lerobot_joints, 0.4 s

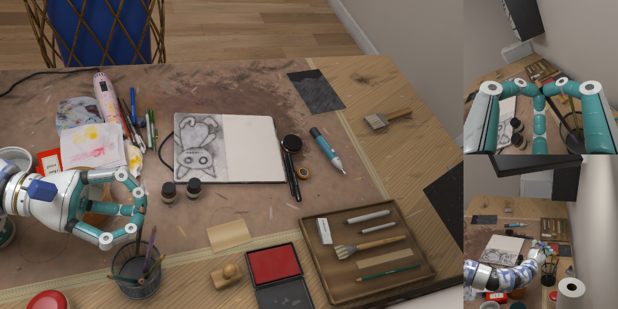R joints -9 6 8 13 107 -24 30, 723 64 213, 31 95 -9, 60 -27 -75, 4, tips 0 -11 131, 11 6 131, -7 2 131. Torso joints 822. Camera 925 65 662, -51 28 -81, 25 95 16
{"j1.pos": -9.1, "j2.pos": 6.4, "j3.pos": 8.4, "j4.pos": 12.5, "j5.pos": 106.8, "j6.pos": -24.4, "j7.pos": 30.4, "grip.pos": 3, "thumb_x.pos": 0.0, "thumb_y.pos": -11.0, "thumb_z.pos": 131.1, "index_x.pos": 10.9, "index_y.pos": 5.9, "index_z.pos": 131.3, "middle_x.pos": -7.0, "middle_y.pos": 1.5, "middle_z.pos": 131.2, "t1.pos": 821.8}

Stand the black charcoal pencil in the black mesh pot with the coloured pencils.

{"j1.pos": -6.8, "j2.pos": 9.1, "j3.pos": 6.4, "j4.pos": 6.9, "j5.pos": 105.1, "j6.pos": -26.0, "j7.pos": 14.9, "grip.pos": 0, "thumb_x.pos": 0.0, "thumb_y.pos": -8.3, "thumb_z.pos": 129.0, "index_x.pos": 3.9, "index_y.pos": 2.5, "index_z.pos": 127.1, "middle_x.pos": -0.9, "middle_y.pos": 0.3, "middle_z.pos": 127.1, "t1.pos": 821.8}
